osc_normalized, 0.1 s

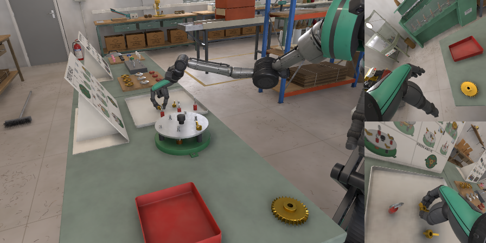R 331 -790 21, 1 0 -100, 51 -86 1, 11, tips 15 35 124, 23 60 125, 6 61 125, -10 43 56, -22 42 51. L 461 1 264, 0 0 -100, -100 0 0, 96, tips 15 12 123, 21 -106 124, 4 -106 125, -13 -107 122, -28 -104 102. Camera 891 87 468, -54 -71 -46, -77 63 -6

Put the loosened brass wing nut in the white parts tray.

[0.000, 0.000, 0.000, 0.000, 0.000, 0.000, 0.72, 0.000, 0.000, 0.000, 0.000, 0.008, 0.001, 0.000, 0.008, 0.002, 0.000, 0.000, 0.000, 0.000, 0.000, 0.000, 0.000, 0.000, 0.000, 0.000, 0.000, 0.000, -1.00, 0.000, 0.000, 0.000, 0.000, 0.000, 0.000, 0.000, 0.000, 0.000, 0.000, 0.000, 0.000, 0.000, 0.000, 0.000]
